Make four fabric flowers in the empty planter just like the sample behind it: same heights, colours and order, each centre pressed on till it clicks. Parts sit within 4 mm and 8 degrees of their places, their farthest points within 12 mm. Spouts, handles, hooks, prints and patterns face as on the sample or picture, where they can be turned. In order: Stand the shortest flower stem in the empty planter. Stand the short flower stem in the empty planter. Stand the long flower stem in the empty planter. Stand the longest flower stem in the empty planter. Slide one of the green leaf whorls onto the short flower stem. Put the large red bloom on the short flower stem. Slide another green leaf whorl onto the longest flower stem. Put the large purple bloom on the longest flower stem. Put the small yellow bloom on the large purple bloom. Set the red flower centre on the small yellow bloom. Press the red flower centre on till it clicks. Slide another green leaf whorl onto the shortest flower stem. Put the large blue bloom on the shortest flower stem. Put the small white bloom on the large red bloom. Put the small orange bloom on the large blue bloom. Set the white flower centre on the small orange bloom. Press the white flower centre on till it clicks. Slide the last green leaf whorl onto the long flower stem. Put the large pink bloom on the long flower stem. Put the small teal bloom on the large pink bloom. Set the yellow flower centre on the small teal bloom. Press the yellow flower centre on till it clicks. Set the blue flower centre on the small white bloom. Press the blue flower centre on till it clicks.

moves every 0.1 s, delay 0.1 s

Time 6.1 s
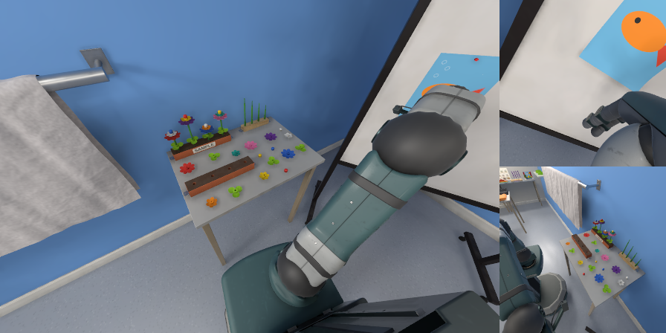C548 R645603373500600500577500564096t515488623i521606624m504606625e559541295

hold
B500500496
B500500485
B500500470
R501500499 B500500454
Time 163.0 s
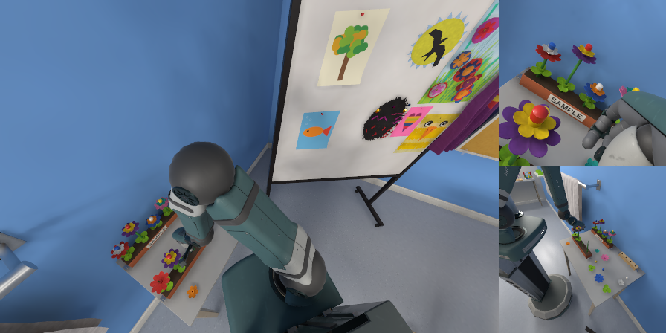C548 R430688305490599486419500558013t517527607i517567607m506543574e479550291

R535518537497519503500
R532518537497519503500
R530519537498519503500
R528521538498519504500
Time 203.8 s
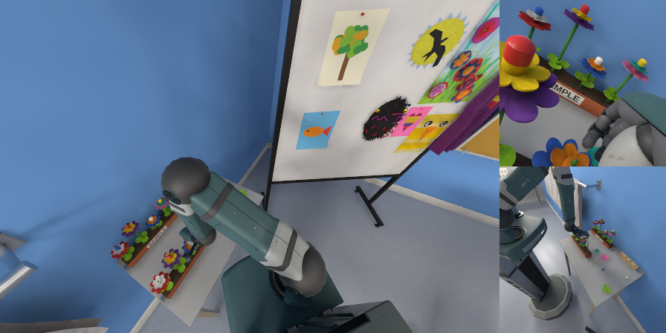C548 R426706313488598488421498562014t517526606i518568607m506544574e465569300

R508461529500508500500
R509470542500510500500
R510484551500512499500
R510495556500512499500
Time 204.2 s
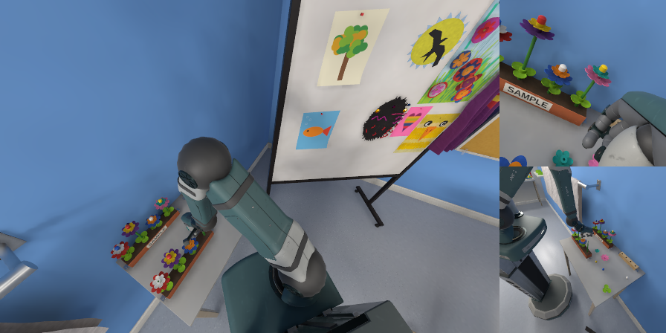C548 R428692326486598489429497570014t517527606i518568607m506543574e476557301

R510505558500512499500
R510511558501511499500
R510515558501510499500
R510517557501510499500
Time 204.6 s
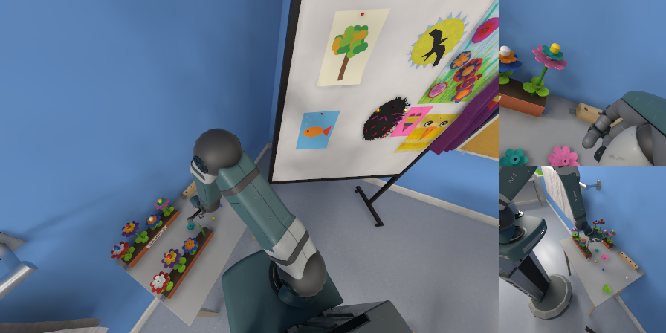C548 R432694348486599491441499581014t517527606i518568607m506543574e481559311

R510519555500509499500
R510521554501508499500
R510522555501508499500
R510523554501508500500
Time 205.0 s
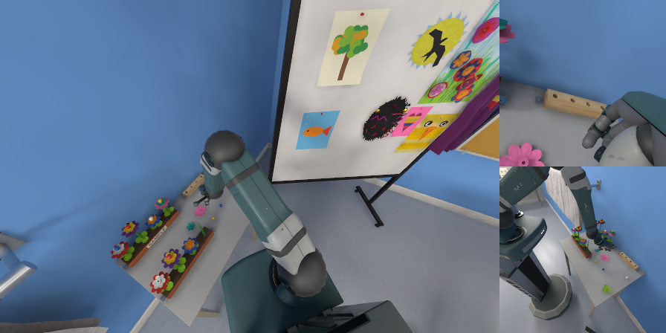C548 R435702370486599493451499587014t517527606i518568607m506543574e482569323

R510525553501507500500
R509526552501506499500
R509526552500506499500
R509527552500506500500
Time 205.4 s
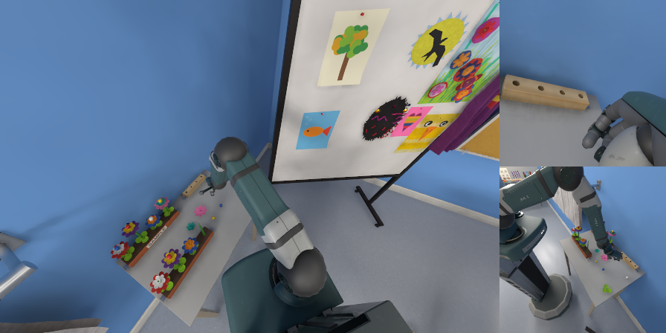C548 R438712392487599494460500592014t517527606i518568607m506543574e484582334

R509528551501506500500
R508529550501505500500
R508529548501504500500
R507529545501504500500
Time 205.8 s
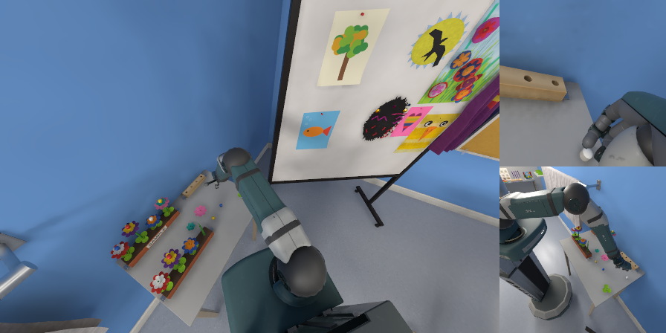C548 R441724412487599495468501595014t517527606i518568607m506543574e487599342

R505524533501503500500
R504518520501502500500
R502509509
hold
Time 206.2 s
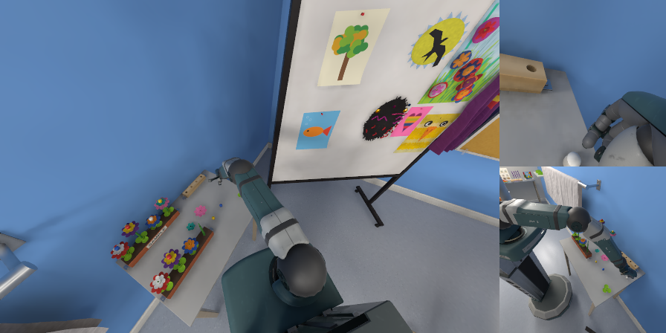C548 R443733424487599496471500596014t517527606i518568607m506543574e490617346

hold
hold
R499504504
R498508507
R498511507
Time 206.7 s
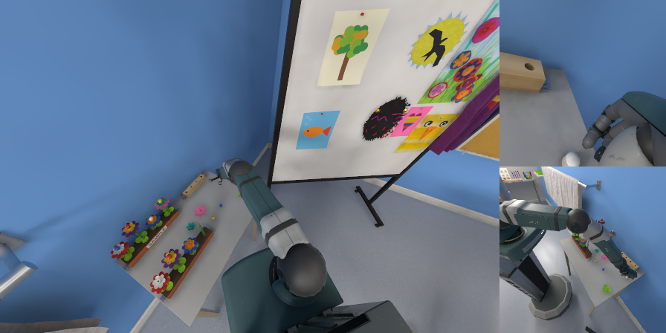C548 R443734425487599496471500596014t517527606i518568607m506543574e490619346

R499511506
R500511503500501500500
R500509501
R500506500
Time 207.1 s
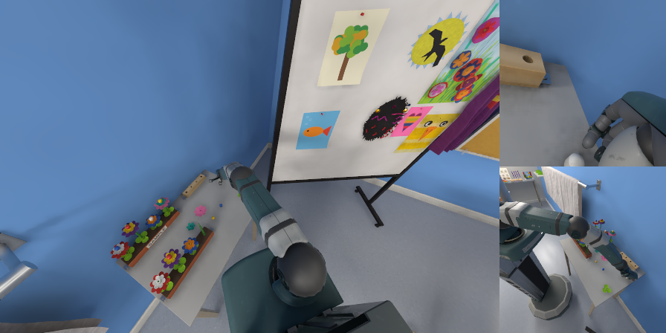C548 R443738428487599496472500596014t517527606i518568607m506543574e491627345

R500505500500500500500
hold
hold
hold
